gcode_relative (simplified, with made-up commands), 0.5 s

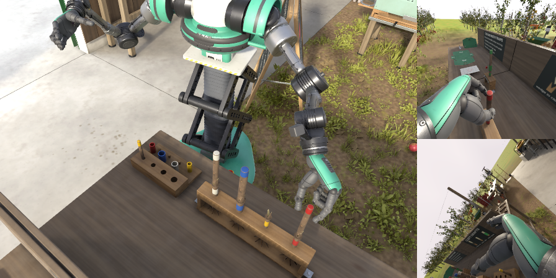R 490 -270 424, 35 94 4, 93 -34 -10, 96, tips 15 -12 123, 21 106 124, 4 106 125, -13 107 122, -28 104 102. L 668 583 266, 60 -12 -79, -28 -96 -7, 19, tips 15 -23 125, 15 -71 126, 6 -43 73, -10 -41 65, -22 -40 58. Base. Camera 1144 567 953, -61 -32 -73, -47 88 0

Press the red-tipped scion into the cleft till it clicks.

T2 G91 G1 X-1.1 Y-10.9 Z44.5 A4.5 B-0.9 C0.0 S18.7
T2 M100 (ring) 0.0 1.1 0.9
